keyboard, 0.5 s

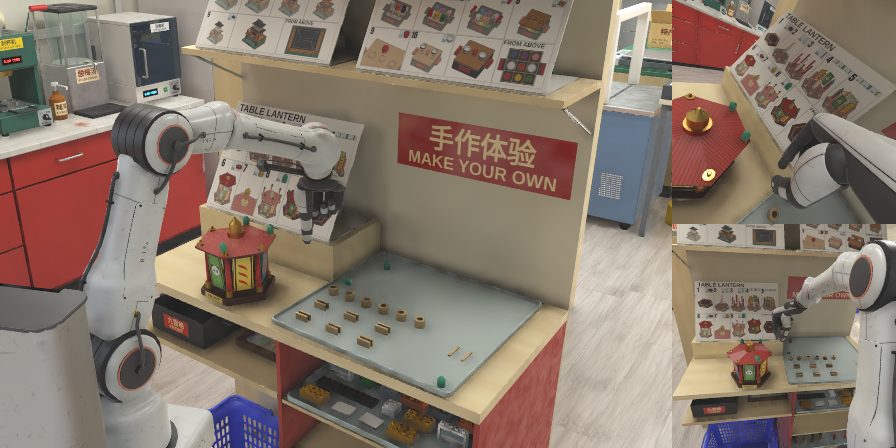R -66 677 1532, -6 100 3, 8 -3 100, 2, tips 22 49 176, 22 85 177, 9 62 103, -14 57 92, -30 56 83. Base. Camera 831, 0 39 92, 100 0 0

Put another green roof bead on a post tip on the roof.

> d105 f45 w14 k2 e14 l1 index 1 -1 0 middle 0 -1 0 ring 0 0 1
